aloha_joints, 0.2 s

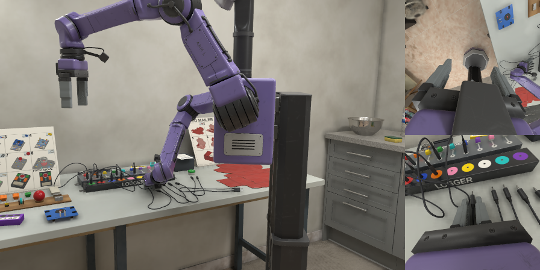R joints 81 48 45 110 -122 -113 5, 449 -376 18, 48 -70 -53, -83 -56 0, 19. L joints 156 0 15 79 22 -93 43, 537 151 429, 0 0 -100, 0 -100 0, 94. Torso joints 833. Base. Camera 79 1150 503, 8 -98 -16, -100 -8 1
[2.719, -0.008, 0.266, 1.378, 0.379, -1.618, 0.752, 1.00, 1.409, 0.837, 0.790, 1.914, -2.129, -1.969, 0.091, 0.20, 0.833, 0.000, 0.000, 0.000]

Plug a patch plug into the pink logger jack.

[2.719, -0.008, 0.266, 1.378, 0.379, -1.618, 0.752, 1.00, 1.409, 0.837, 0.789, 1.914, -2.130, -1.968, 0.091, 0.00, 0.833, 0.000, 0.000, 0.000]
